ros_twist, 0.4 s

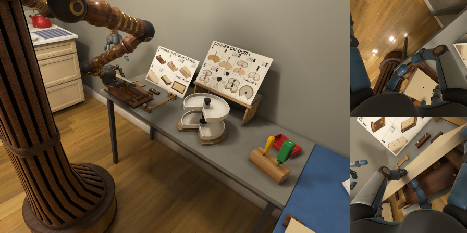R 542 68 150, 86 0 -51, -51 0 -86, 14, tips 0 -18 179, 140 -1 161, 0 15 177, -139 -2 161. L 715 348 188, 0 0 -100, 100 -1 0, 19, tips 0 21 162, 144 0 159, 0 -17 161, -143 0 160. Base. Camera -346 -1081 866, 66 48 -58, 64 -76 9

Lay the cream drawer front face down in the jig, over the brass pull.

right_twist: {linear: {x: 0.000, y: 0.000, z: 0.000}, angular: {x: 0.00, y: 0.00, z: 0.00}}
right_gripper: {position: 0.000}
right_thumb: {thumb_x: 0.000, thumb_y: 0.000, thumb_z: 0.000}
right_index: {index_x: 0.000, index_y: 0.000, index_z: 0.000}
right_middle: {middle_x: 0.000, middle_y: 0.000, middle_z: 0.000}
right_ring: {ring_x: 0.000, ring_y: 0.000, ring_z: 0.000}
left_twist: {linear: {x: 0.000, y: 0.000, z: 0.000}, angular: {x: 0.00, y: 0.00, z: 0.00}}
left_gripper: {position: 0.020}
left_thumb: {thumb_x: 0.000, thumb_y: 0.002, thumb_z: 0.005}
left_index: {index_x: 0.007, index_y: 0.000, index_z: -0.003}
left_middle: {middle_x: 0.000, middle_y: -0.013, middle_z: 0.007}
left_ring: {ring_x: -0.004, ring_y: 0.000, ring_z: -0.005}
cmd_vel: {linear: {x: 0.000, y: 0.000}, angular: {z: 0.000}}
